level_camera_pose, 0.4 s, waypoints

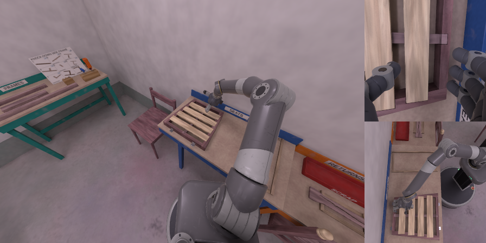R 243 727 760, -3 94 33, 62 -24 75, 78, tips 0 -52 176, 30 50 178, 0 50 178, -30 50 178. Base. Camera 853, 0 77 63, 100 0 0
R561682440497594533562476575078t500500500i500500500m500500500r500500500 B500500500

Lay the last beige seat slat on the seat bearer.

R561671440493584554563462568080t500499500r500501500
